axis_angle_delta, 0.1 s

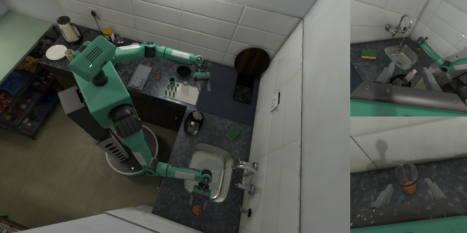R 236 -783 921, -59 -57 -58, -70 72 1, 81. L 645 -177 1174, -32 -88 -35, -93 22 30, 69. Base. Camera 79 -659 2223, 24 35 -91, 86 -51 4

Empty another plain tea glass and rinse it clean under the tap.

right position: -1.5 -1.5 -1.5; rotation: -0.37 -0.58 0.72 0.2
left position: 0.0 0.0 0.0
base: 0.0 0.0 0.0
